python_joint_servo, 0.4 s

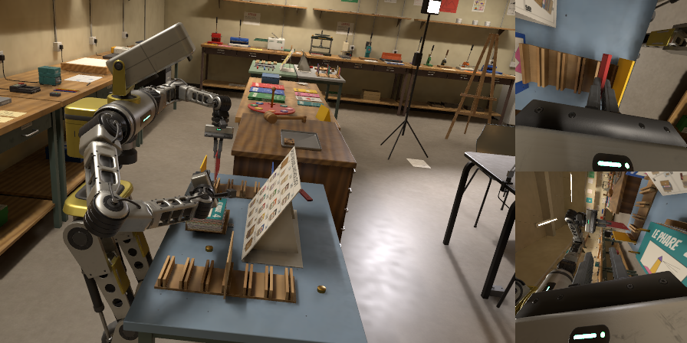R joints 40 62 -66 117 -18 40 143, 335 -52 206, -4 100 1, 38 3 -93, 30. L joints 80 86 -79 129 -83 84 133, 316 302 167, 1 -17 -98, -100 -2 0, 4. Torso joints 438. Base. Camera 512 -1387 742, -1 94 -35, 99 5 10
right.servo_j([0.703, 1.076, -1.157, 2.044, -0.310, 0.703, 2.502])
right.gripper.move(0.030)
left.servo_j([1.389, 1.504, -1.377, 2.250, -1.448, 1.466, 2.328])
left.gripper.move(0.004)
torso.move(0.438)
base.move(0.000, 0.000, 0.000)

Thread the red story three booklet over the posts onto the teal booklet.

right.servo_j([0.700, 1.074, -1.157, 2.041, -0.311, 0.704, 2.498])
left.servo_j([1.534, 1.132, -1.379, 1.911, -1.004, 1.731, 2.602])
left.gripper.move(0.000)
torso.move(0.439)
